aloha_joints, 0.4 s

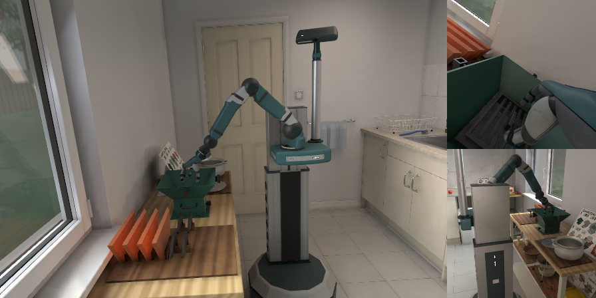R joints 79 37 108 -6 14, 195 -582 167, 16 -4 -99, -1 -100 4, 40, tips 15 9 125, 15 84 125, 7 43 74. Torso joints 704. Base. Camera 1615 -389 668, -97 0 -23, 1 100 -6
[1.380, 0.649, 1.886, -0.098, 0.248, 0.42, 0.015, 0.009, 0.125, 0.015, 0.084, 0.125, 0.007, 0.043, 0.074, 0.704, 0.000, 0.000, 0.000]

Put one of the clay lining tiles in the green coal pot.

[1.380, 0.522, 1.880, 0.037, 0.248, 0.42, 0.015, 0.009, 0.125, 0.015, 0.084, 0.125, 0.007, 0.044, 0.073, 0.704, 0.000, 0.000, 0.000]
